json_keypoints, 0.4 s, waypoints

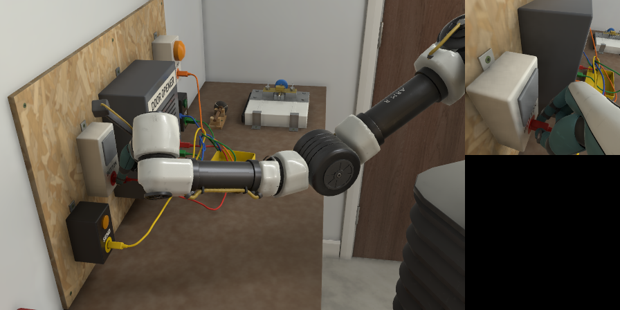R 637 -382 192, 49 -30 -82, -51 -86 1, 0, tips 11 40 122, 15 62 127, 6 45 63, -10 43 56, -22 42 51. Base. Camera 707 477 700, -29 -82 -49, -94 35 -2
{"arm": {"points": [578.4, -346.4, 290.8, 642.3, -373.2, 192.4, 632.1, -390.4, 192.5], "thumb": [11.1, 40.4, 122.3], "index": [15.1, 61.7, 126.8], "middle": [6.2, 44.9, 62.7], "ring": [-10.0, 42.6, 56.1], "little": [-21.9, 41.6, 50.6]}, "base": [0.0, 0.0, 0.000]}

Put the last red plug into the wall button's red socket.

{"arm": {"points": [577.6, -341.5, 288.8, 643.4, -366.1, 190.9, 632.3, -385.5, 190.9], "thumb": [11.0, 36.4, 122.3], "index": [14.9, 65.0, 126.5], "middle": [6.1, 44.9, 62.6], "ring": [-10.1, 42.8, 56.0], "little": [-21.4, 41.1, 51.1]}, "base": [0.1, -0.1, 0.000]}
